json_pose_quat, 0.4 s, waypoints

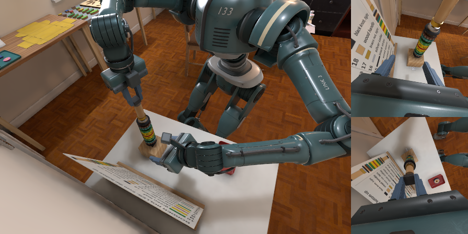R 488 61 355, 1 0 -100, -99 -15 -1, 25. L 497 189 221, 27 -75 -61, -94 -34 -1, 74. Base. Camera 580 454 728, -31 -53 -79, -80 59 -8
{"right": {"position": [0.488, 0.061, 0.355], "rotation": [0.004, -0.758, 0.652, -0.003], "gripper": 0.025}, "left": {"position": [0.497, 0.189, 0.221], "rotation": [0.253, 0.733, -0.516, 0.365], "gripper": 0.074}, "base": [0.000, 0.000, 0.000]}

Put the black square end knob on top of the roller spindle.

{"right": {"position": [0.489, 0.061, 0.347], "rotation": [0.001, -0.393, 0.920, -0.001], "gripper": 0.016}, "left": {"position": [0.498, 0.189, 0.221]}}
